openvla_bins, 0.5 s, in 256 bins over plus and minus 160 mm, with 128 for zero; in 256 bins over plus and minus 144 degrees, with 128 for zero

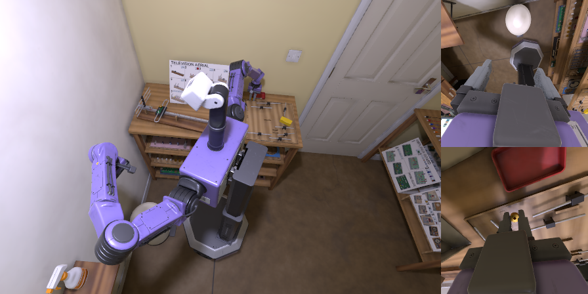R 241 -371 1689, -6 55 83, 97 22 -8, 18. L -431 141 972, -6 55 83, 41 -75 52, 94. Base. Camera 1233, 6 -55 -83

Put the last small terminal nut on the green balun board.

55 111 59 129 120 117 1 128 128 128 128 128 128 255 128 128 128
